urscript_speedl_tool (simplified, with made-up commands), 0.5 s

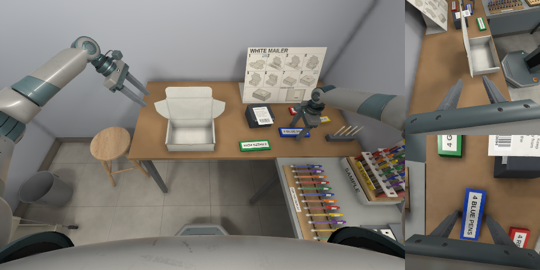R 492 742 521, 0 100 0, 1 0 100, 82. L -254 534 555, 53 85 1, 1 0 -100, 61. Base. Head -1 56. Camera 1536, 0 83 56, 100 0 0

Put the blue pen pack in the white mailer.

right: speedl(in_tool([0.001, 0.000, 0.000, 0.00, 0.00, 0.00]), a=5)
right: rq_move(211)
left: speedl(in_tool([0.000, 0.000, 0.000, 0.00, 0.00, 0.00]), a=5)
left: rq_move(134)
set_base([0.000, 0.000, 0.000])
set_head([0.00, 0.00])
